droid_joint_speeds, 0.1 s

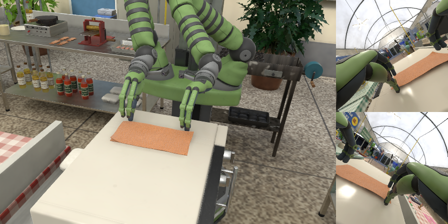R joints -30 33 -12 120 -152 49 153, 711 -66 301, 63 3 -78, 78 3 63, 31, tips 16 17 147, 23 64 143, 6 63 143. L joints -72 71 -80 122 -13 -43 58, 711 111 301, 63 -3 -78, -78 3 -63, 30, tips 16 -18 147, 23 -64 143, 6 -63 143. Torso joints 501. Camera 1397 217 722, -85 -20 -48, -26 97 5

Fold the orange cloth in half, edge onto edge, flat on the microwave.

[-0.06, -0.41, -0.16, -0.09, 0.51, -0.85, -0.59, 0.65, 0.000, 0.000, 0.000, 0.000, 0.000, 0.000, 0.000, 0.000, 0.000, 0.01, -0.71, -0.06, -0.11, -0.93, 0.57, 0.06, 0.62, 0.000, 0.000, 0.000, 0.000, 0.000, 0.000, 0.000, 0.000, 0.000, 0.002]
